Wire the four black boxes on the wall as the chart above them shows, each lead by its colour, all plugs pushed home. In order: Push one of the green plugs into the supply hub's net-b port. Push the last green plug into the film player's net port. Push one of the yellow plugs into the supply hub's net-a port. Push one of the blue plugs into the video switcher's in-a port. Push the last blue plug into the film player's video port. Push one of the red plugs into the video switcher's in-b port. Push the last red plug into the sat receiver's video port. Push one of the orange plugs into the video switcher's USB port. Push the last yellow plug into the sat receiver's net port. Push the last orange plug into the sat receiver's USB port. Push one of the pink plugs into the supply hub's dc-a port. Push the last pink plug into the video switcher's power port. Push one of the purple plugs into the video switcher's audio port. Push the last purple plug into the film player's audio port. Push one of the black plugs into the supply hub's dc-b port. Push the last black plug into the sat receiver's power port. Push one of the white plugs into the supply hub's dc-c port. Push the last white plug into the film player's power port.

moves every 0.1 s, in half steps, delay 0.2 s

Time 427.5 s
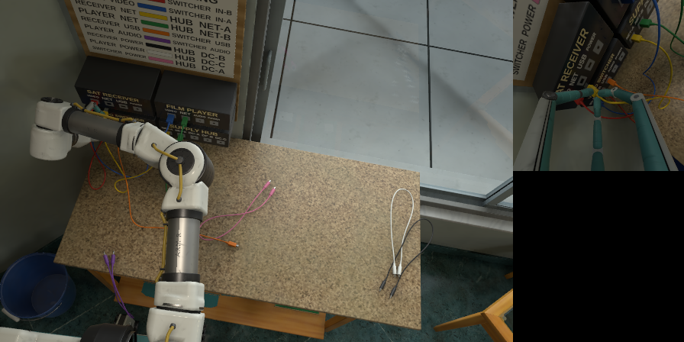C564 R408780425514573567484568429009t500482699i507501699m493502699e480703350

R499498501
R500496506497498500500
R501496511494498500500
R502494515494498500500
R501496517494498500500
R501496517494498500500
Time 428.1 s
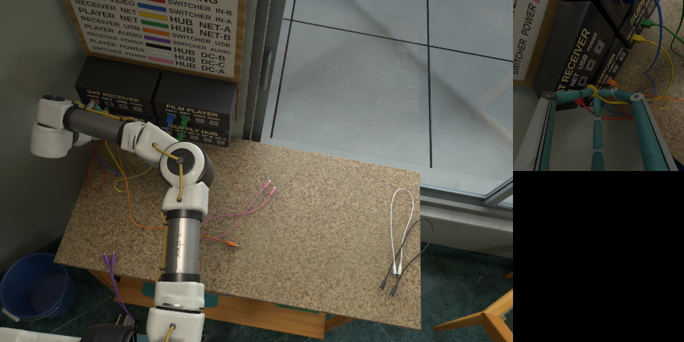C564 R408779426513574566484567428009t500482699i507501699m493502699e480704350

R499498513
R498500509
R496502504
R496504504
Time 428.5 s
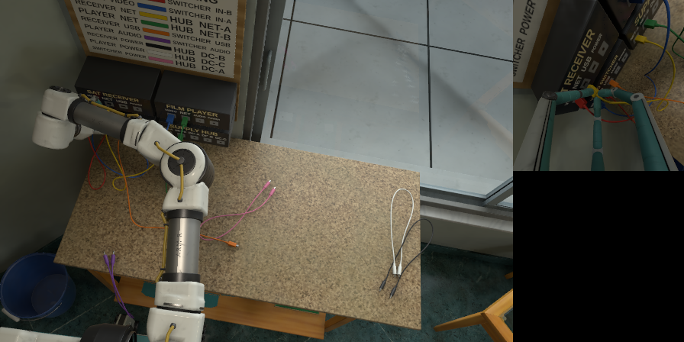C564 R408779429513576564485565425009t500482699i507501699m493502699e480704350

R497504503
R497502503
R497500503
R499498504
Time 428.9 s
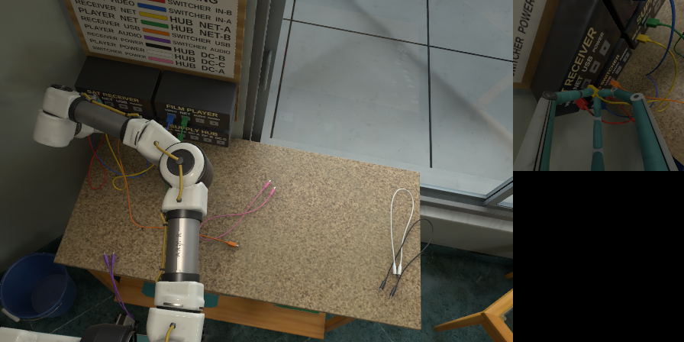C564 R408780430512576563485565425009t500482699i507501699m493502699e479705350

R499498504
hold
hold
R499498501
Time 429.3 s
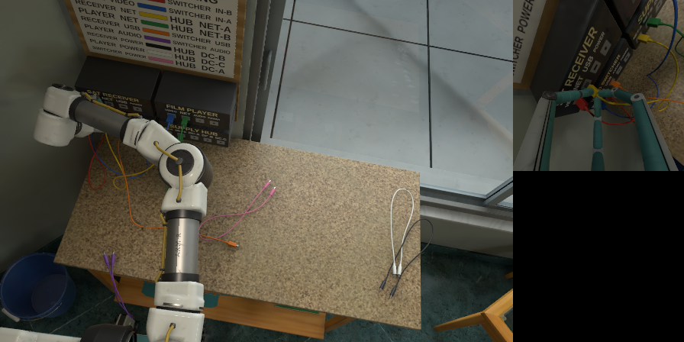C564 R408780431512576563485565425009t500482699i507502699m493502699e479706350

hold
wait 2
R499498501503500500500
R499498499507500498500
R499500499517500496500
